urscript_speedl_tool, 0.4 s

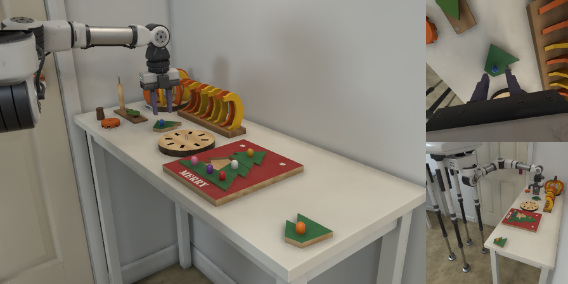R -170 386 1233, 0 100 -1, 91 0 42, 36. Base. Camera 450, -1 38 93, 100 4 0

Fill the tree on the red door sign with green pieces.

speedl(in_tool([0.006, 0.000, 0.017, -0.01, -0.01, 0.00]), a=5)
rq_move(173)
set_base([0.000, 0.000, 0.000])
